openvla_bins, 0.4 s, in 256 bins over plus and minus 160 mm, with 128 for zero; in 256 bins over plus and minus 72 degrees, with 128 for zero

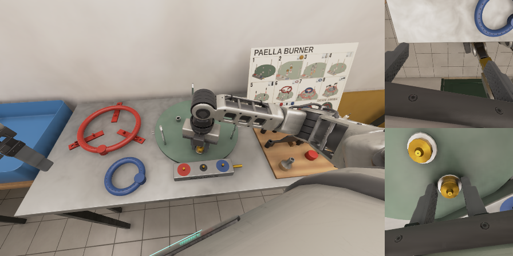R 28 71 528, 0 62 78, 97 19 -16, 36. L -358 67 297, 0 62 78, 99 11 -9, 110. Base. Head -22 52. Camera 1340, 0 -62 -78

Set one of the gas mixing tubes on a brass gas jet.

130 119 116 128 128 128 76 128 128 128 128 128 128 255 128 128 128 128 128
